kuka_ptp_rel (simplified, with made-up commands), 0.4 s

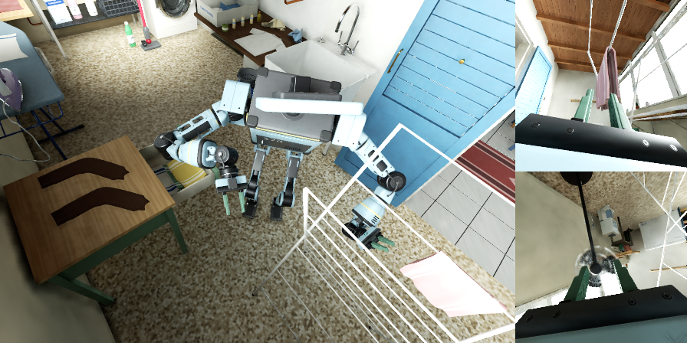R joints 94 50 -54 137 35 -72 54, 540 -134 968, 82 38 -43, -42 91 0, 44. L joints 62 61 -75 89 -79 -108 -65, 487 505 833, 53 42 74, 73 -66 -15, 28. Torso joints 310. Base. Camera 960 -61 1806, -59 -3 -81, -18 98 10

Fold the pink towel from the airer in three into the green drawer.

R: PTP_REL {A1 0.11, A2 -0.03, A3 0.04, A4 0.01, A5 0.09, A6 -0.08, A7 -0.01}
L: PTP_REL {A1 0.66, A2 0.06, A3 5.24, A4 -1.36, A5 0.22, A6 5.94, A7 0.19}
SET_base({forward 0.2, left 0.3, turn_left 0.00})
